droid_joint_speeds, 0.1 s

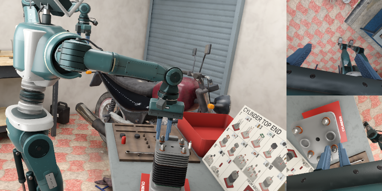R joints 65 114 -74 98 -81 82 -66, 235 -618 205, 0 -1 -100, -77 64 0, 19. L joints -9 120 26 112 123 -92 32, 356 348 370, 0 0 -100, 0 -100 0, 110. Torso joints 484. Base. Camera -396 -1345 592, 57 78 -26, 82 -56 12

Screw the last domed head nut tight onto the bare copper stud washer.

[-0.02, 0.03, 0.01, 0.03, 0.00, -0.02, -0.44, 0.83, 0.01, -0.01, 0.00, 0.00, 0.00, 0.00, 0.00, 0.00, 0.000, 0.000, 0.000, 0.00]
